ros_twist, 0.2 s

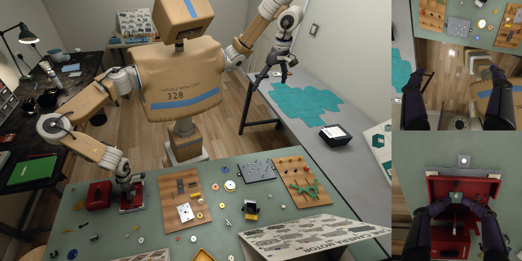R 276 -382 32, -1 -2 -100, 98 -21 -1, 19, tips 0 -19 147, 0 16 147. L 298 280 478, 0 0 -100, 0 -100 0, 126, tips 0 75 146, 0 -74 147. Base. Camera 791 -257 888, -65 27 -71, 40 92 -1

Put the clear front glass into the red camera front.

right_twist: {linear: {x: 0.002, y: 0.000, z: 0.135}, angular: {x: 0.00, y: 0.00, z: 0.00}}
right_gripper: {position: 0.019}
right_thumb: {thumb_x: 0.000, thumb_y: 0.005, thumb_z: -0.002}
right_index: {index_x: 0.000, index_y: 0.000, index_z: 0.000}
left_twist: {linear: {x: 0.000, y: -0.002, z: 0.000}, angular: {x: 0.00, y: 0.00, z: 0.00}}
left_gripper: {position: 0.126}
left_thumb: {thumb_x: 0.000, thumb_y: 0.000, thumb_z: 0.000}
left_index: {index_x: 0.000, index_y: 0.000, index_z: 0.000}
cmd_vel: {linear: {x: 0.000, y: 0.000}, angular: {z: 0.00}}
